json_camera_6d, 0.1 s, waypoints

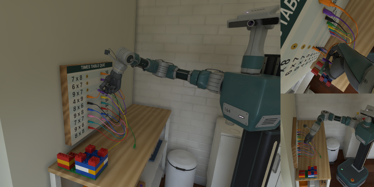R -199 -3 812, -60 72 -34, 2 44 90, 0, tips 18 35 106, 20 55 108, 6 45 63, -10 43 56, -22 42 51. Base. Camera 511, 5 -96 -26
{"arm": {"position": [-0.199, -0.003, 0.812], "rotation": [-0.798, -0.536, 0.276, 0.018, 0.436, 0.900], "gripper": 0.000, "thumb": [0.018, 0.035, 0.106], "index": [0.020, 0.055, 0.108], "middle": [0.006, 0.045, 0.063], "ring": [-0.010, 0.043, 0.056], "little": [-0.022, 0.042, 0.051]}, "base": [0.000, 0.000, 0.000]}

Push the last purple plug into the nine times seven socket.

{"arm": {"position": [-0.238, 0.002, 0.828], "rotation": [-0.713, -0.508, 0.484, 0.195, 0.520, 0.832], "gripper": 0.000, "thumb": [0.019, 0.042, 0.103], "index": [0.020, 0.048, 0.104], "middle": [0.006, 0.044, 0.064], "ring": [-0.011, 0.043, 0.056], "little": [-0.022, 0.042, 0.051]}, "base": [0.000, 0.000, 0.000]}
